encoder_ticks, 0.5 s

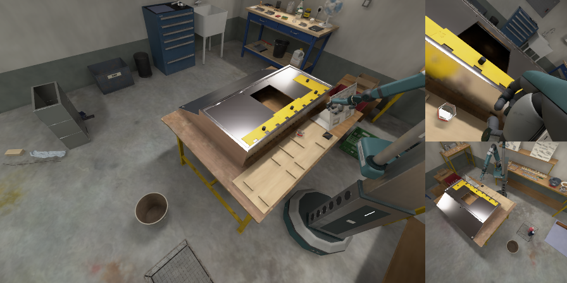R joints -50 11 133 -1 0, 338 356 309, 0 0 -100, 64 77 0, 5, tips 18 32 106, 18 62 108, 6 43 74. Torso joints 721. Base. Camera -838 819 1087, 60 19 -77, 36 -93 5
1478,2168,3564,2041,2050,5,18,32,106,18,62,108,6,43,74,721,0,0,2048

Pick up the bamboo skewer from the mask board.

1608,2340,3608,1823,2049,6,18,32,106,18,62,107,6,43,75,721,0,0,2048
